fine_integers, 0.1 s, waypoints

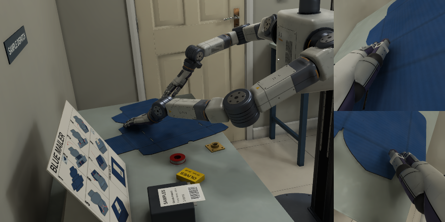R 476 -384 806, -15 -2 -99, 98 11 -16, 30, tips 55 104 74, 26 143 96, 5 153 102, -18 145 97, -40 122 85. L 686 -87 768, 13 -16 -98, -62 76 -21, 30, tips 55 -104 75, 27 -143 97, 4 -154 101, -18 -145 98, -40 -123 86. Base. Camera 688 1268 1440, -7 -92 -39, -99 11 -9
47606,-38352,80556,-20167,-22648,1774,2966,5541,10371,7436,2636,14335,9637,530,15339,10215,-1760,14495,9739,-3965,12234,8489,68621,-8722,76816,-10197,28780,-2989,3017,5519,-10365,7458,2671,-14347,9728,388,-15419,10103,-1837,-14465,9815,-3974,-12278,8551,0,0,0

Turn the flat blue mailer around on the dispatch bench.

54458,-41235,79600,-21051,-22480,882,3074,5477,10437,7443,2634,14417,9569,401,15382,10169,-1750,14488,9785,-3987,12279,8446,65536,-7285,77399,-10195,29269,-1777,2904,5520,-10362,7460,2669,-14251,9644,467,-15225,10269,-1735,-14603,9535,-3978,-12275,8555,-21,-2,-4
